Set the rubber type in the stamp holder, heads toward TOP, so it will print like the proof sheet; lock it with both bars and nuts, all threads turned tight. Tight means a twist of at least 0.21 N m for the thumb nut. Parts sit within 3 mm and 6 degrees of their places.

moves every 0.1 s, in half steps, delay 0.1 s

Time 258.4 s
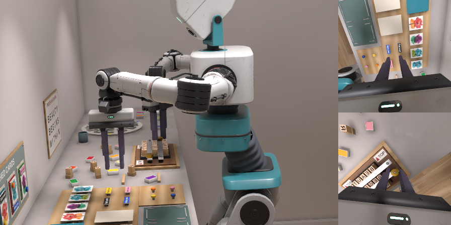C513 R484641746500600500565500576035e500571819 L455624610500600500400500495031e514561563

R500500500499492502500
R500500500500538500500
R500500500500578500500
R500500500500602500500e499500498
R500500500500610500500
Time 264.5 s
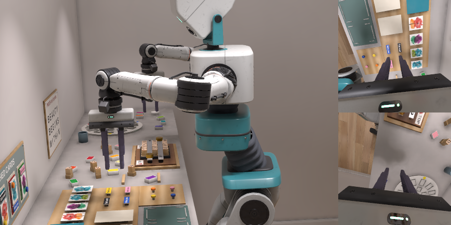C513 R474624799500600500401500483042e539568834 L455624610500600500400500495031e514561563

done
